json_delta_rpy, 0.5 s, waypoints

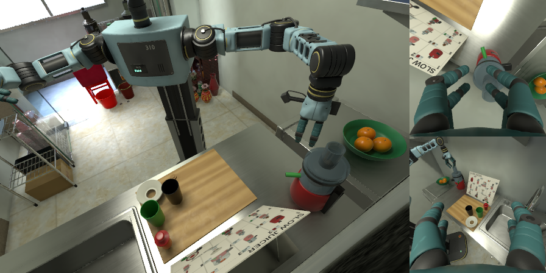R 525 -272 556, 16 88 -45, 97 -23 -10, 112, tips 19 -66 131, 19 66 131, -19 66 131, -19 -66 131. L 406 566 364, 12 0 -99, -91 40 -11, 28, tips 19 22 131, 19 -22 131, -19 -22 131, -19 23 131. Base. Camera 828 372 825, -66 -18 -73, -13 98 -12

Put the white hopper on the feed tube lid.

{"right": {"position": {"x": 0.9, "y": -0.5, "z": -0.4}, "rotation": {"roll": 0.0, "pitch": 0.0, "yaw": -0.1}, "middle": {"middle_x": 0.0, "middle_y": -0.1, "middle_z": 0.0}}, "left": {"position": {"x": 9.1, "y": -139.5, "z": 25.0}, "rotation": {"roll": -4.3, "pitch": -12.0, "yaw": 2.7}, "grip": 0.16, "thumb": {"thumb_x": 0.0, "thumb_y": -3.2, "thumb_z": 0.2}, "index": {"index_x": 0.0, "index_y": 3.2, "index_z": 0.3}, "middle": {"middle_x": 0.0, "middle_y": 3.2, "middle_z": 0.2}, "ring": {"ring_x": 0.0, "ring_y": -4.2, "ring_z": 0.3}}, "base": {"forward": 0.1, "left": -0.1, "turn_left": 0.0}}
